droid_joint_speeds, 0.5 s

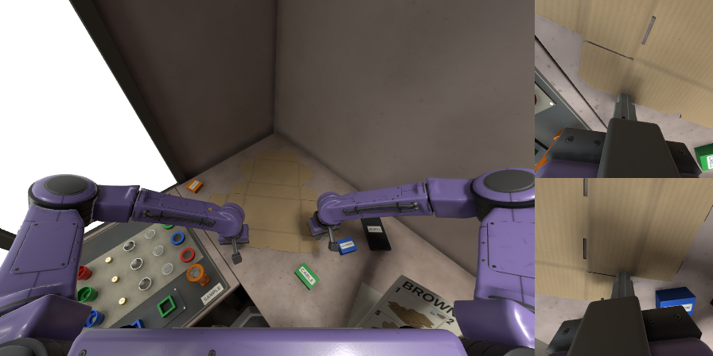R joints 95 40 45 109 -85 -58 71, 415 -187 15, 0 0 -100, 27 -96 0, 0. L joints 85 34 57 111 -90 -69 107, 380 109 15, 1 0 -100, 6 -100 0, 0. Torso joints 786. Base. Head 0 52. Camera 125 1 735, 62 0 -79, 0 -100 0

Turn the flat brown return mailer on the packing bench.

[0.02, 0.06, -0.04, 0.07, -0.06, 0.01, -0.07, 1.00, -0.01, -0.04, -0.02, 0.10, -0.06, -0.03, 0.24, 1.00, -0.001, 0.000, 0.000, 0.000, 0.00, 0.00]
